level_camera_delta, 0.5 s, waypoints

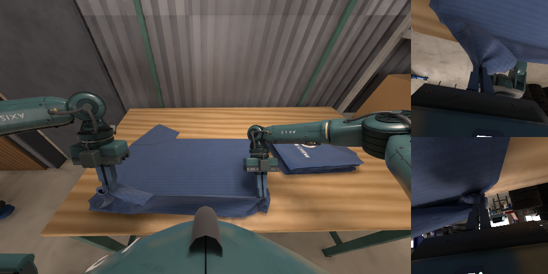R 196 473 223, 0 61 -79, 100 0 1, 4. L -257 349 187, 1 91 -42, 100 0 2, 6. Base. Head 0 43. Camera 1329, 0 68 73, 100 0 0

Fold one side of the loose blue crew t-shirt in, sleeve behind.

R500500500500500500501 L497513460510500500501 B500500500
